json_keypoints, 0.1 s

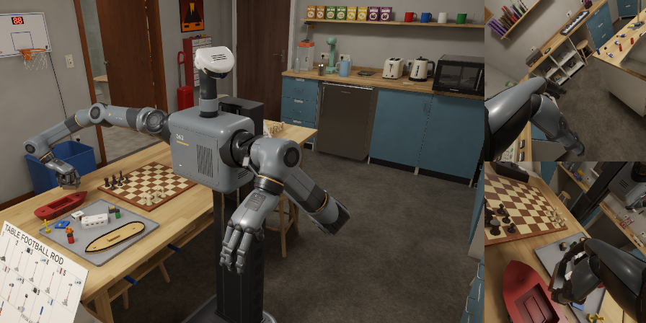R 269 -678 131, -1 -1 -100, -49 87 0, 37, tips 17 8 124, 26 78 125, 6 45 63, -14 43 57. L 418 439 404, 0 0 -100, -100 0 0, 96, tips 17 13 122, 29 -106 123, 6 -107 125, -18 -107 121. Base. Camera 938 838 914, -72 -56 -42, -62 79 0
{"right": {"points": [270.1, -676.5, 251.2, 282.9, -702.5, 131.3, 254.7, -652.9, 131.1], "thumb": [17.0, 8.1, 123.6], "index": [26.4, 78.2, 124.7], "middle": [5.6, 45.1, 63.1], "ring": [-13.5, 42.7, 56.9]}, "left": {"points": [418.0, 439.2, 524.4, 360.0, 439.1, 404.4, 476.0, 439.2, 404.4], "thumb": [16.9, 12.6, 122.0], "index": [29.1, -106.0, 123.5], "middle": [5.6, -106.9, 124.6], "ring": [-18.0, -107.0, 121.0]}, "base": [0.0, 0.0, 0.000]}

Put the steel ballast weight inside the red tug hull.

{"right": {"points": [273.1, -682.0, 252.3, 277.7, -703.6, 132.5, 266.8, -663.1, 132.1], "thumb": [19.8, 26.2, 122.5], "index": [25.4, 61.6, 121.8], "middle": [5.6, 45.1, 63.0], "ring": [-13.5, 42.8, 56.8]}, "left": {"points": [417.7, 439.7, 524.2, 359.7, 439.6, 404.2, 475.7, 439.7, 404.1]}}
